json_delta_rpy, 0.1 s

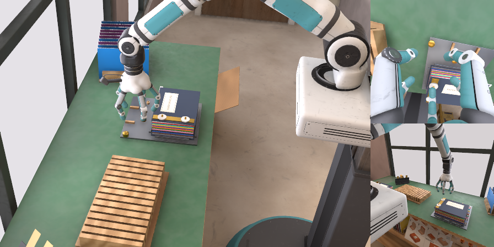R 664 4 120, -8 -1 -100, -62 -78 6, 93, tips 0 -60 146, 49 -16 146, 30 42 147, -30 42 147, -49 -16 146. Base. Camera 323 1270 1076, 11 -78 -61, -98 -18 6

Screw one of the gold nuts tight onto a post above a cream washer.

{"arm": {"position": {"x": 6.0, "y": 2.7, "z": -0.2}, "rotation": {"roll": 0.4, "pitch": -0.5, "yaw": 3.6}, "grip": 0.46, "thumb": {"thumb_x": 0.0, "thumb_y": 3.4, "thumb_z": 0.0}, "index": {"index_x": -3.1, "index_y": 1.0, "index_z": 0.0}, "middle": {"middle_x": -2.0, "middle_y": -2.6, "middle_z": 0.0}, "ring": {"ring_x": 2.0, "ring_y": -2.8, "ring_z": 0.0}, "little": {"little_x": 3.2, "little_y": 1.0, "little_z": 0.0}}}
